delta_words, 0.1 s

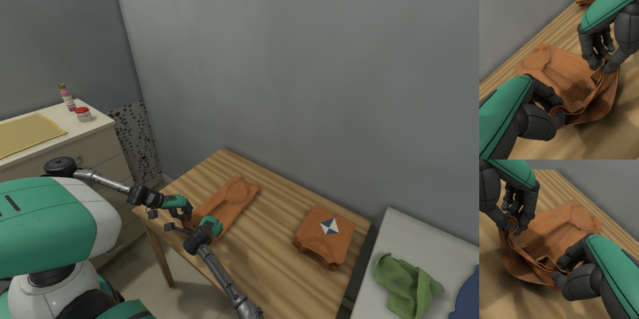R -108 761 490, -11 98 15, 30 -12 95, 0, tips 16 48 120, 18 61 126, 3 58 125, -13 54 122, -28 56 109. L -200 760 558, 18 98 -6, -84 12 -53, 0, tips 15 -48 121, 21 -59 126, 3 -57 124, -13 -53 122, -27 -55 110. Base. Camera 812, 2 63 78, 100 -3 0

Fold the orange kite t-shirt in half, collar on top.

R right 7 up 12 away 9 tipaway 0t504522488i501479492m501492496r500500500l500500500 L right 7 up 12 away 9t505477486i498519492m501509496r500500500l500500500 B500500500
